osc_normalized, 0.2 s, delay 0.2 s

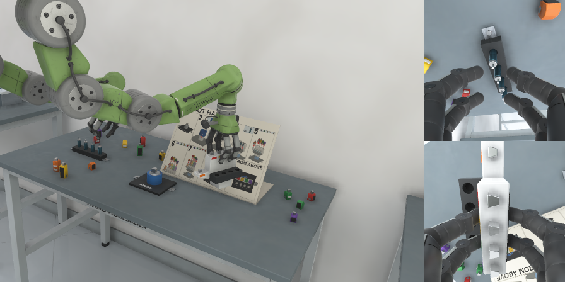R 558 -380 964, 0 0 -100, 35 94 0, 23, tips 18 -18 145, 18 20 145, -18 20 145, -18 -19 145. L 608 210 880, 9 37 -93, -98 22 0, 26, tips 18 21 147, 18 -21 147, -18 -21 147, -18 21 147. Base. Camera -448 -895 1442, 82 45 -35, 51 -86 9

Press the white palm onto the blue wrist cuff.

[0.027, 0.362, 0.010, -0.002, 0.005, -0.393, 0.87, 0.000, 0.000, 0.000, 0.000, 0.000, 0.000, 0.000, 0.000, 0.000, 0.000, 0.000, 0.000, 0.000, 0.000, 0.000, 0.000, 0.000, 0.000, 0.58, 0.000, 0.000, 0.000, 0.000, 0.000, 0.000, 0.000, 0.000, 0.000, 0.000, 0.000, 0.000, 0.000, 0.000, 0.000]
